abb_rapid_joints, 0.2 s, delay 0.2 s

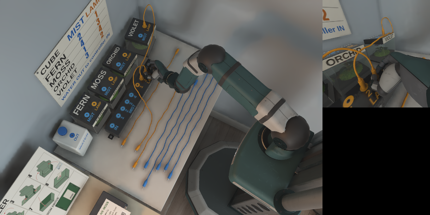R joints 11 77 93 -55 64, 702 -83 41, 70 42 -58, 55 -83 6, 2, tips 21 34 106, 19 57 108, 6 45 62. Torso joints 725. Base. Camera 253 469 1361, 19 -31 -93, -83 -56 2
MoveAbsJ [10.6,77.2,93.0,-54.7,64.1], vmax, fine, tool0;
g_MoveTo 2.1;
Set_thumb [20.6,34.2,106.4];
Set_index [19.1,57.2,107.8];
Set_middle [6.5,45.3,62.3];
Set_torso [724.8];
Set_base [0.0,0.0,0.0];

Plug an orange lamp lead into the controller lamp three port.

MoveAbsJ [10.5,77.7,92.6,-54.5,64.1], vmax, fine, tool0;
g_MoveTo 0.0;
Set_thumb [19.8,47.6,98.8];
Set_index [20.9,44.6,100.3];
Set_middle [6.5,45.4,62.3];
